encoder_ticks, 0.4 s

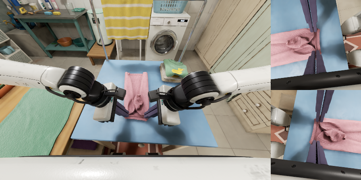R joints 94 45 -100 139 -103 63 10, 310 -55 829, 12 35 -93, 99 -6 11, 2. L joints 96 42 -102 136 -100 61 3, 317 46 830, 9 -36 -93, -99 3 -11, 4. Torso joints 269. Base. Head 0 52. Camera 145 0 1231, 61 0 -79, 0 -100 0
3117,2555,907,3633,872,2765,2159,2,3142,2530,891,3597,915,2741,2085,4,269,0,0,2048,2049,2641

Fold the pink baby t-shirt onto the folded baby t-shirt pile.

3120,2556,912,3630,885,2767,2153,0,3144,2533,895,3592,927,2740,2075,6,269,0,0,2048,2049,2640
